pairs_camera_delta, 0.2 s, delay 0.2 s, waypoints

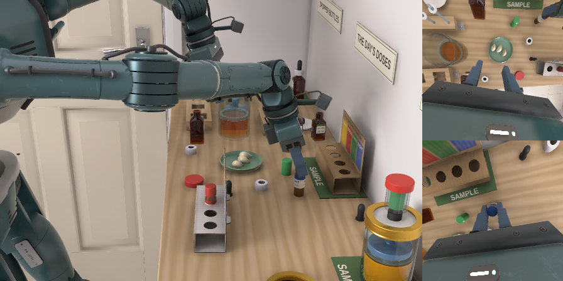R 185 55 1130, 34 85 39, 0 42 -91, 20. L 23 -108 1260, 34 89 32, -20 40 -89, 44. Base. Camera 589, 0 -91 -42

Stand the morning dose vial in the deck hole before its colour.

R: position x=+0 y=-20 z=-9 rotation rx=+0.0 ry=+0.3 rz=-0.1 grip=-6 | L: position x=-1 y=-9 z=+22 rotation rx=+0.4 ry=+0.2 rz=-0.4 | base forward=+0 left=+0 turn_left=+0.0
